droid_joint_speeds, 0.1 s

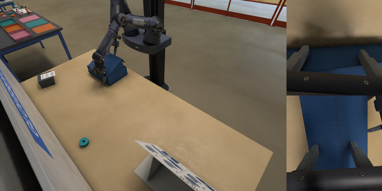R joints -54 46 -28 123 12 -7 -76, 438 19 958, 50 24 -84, 85 5 52, 62. L joints -18 75 -36 57 38 57 -13, 632 95 860, 2 -29 -96, 6 -96 29, 99. Torso joints 586. Base. Camera 1077 1152 1675, -46 -54 -70, -72 69 -6

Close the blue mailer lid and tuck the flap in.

[-0.17, 0.22, -0.07, 0.20, 0.11, -0.72, 0.07, 0.47, 0.00, 0.00, 0.00, 0.00, 0.00, 0.00, 0.00, 0.10, 0.000, 0.000, 0.000, 0.00]
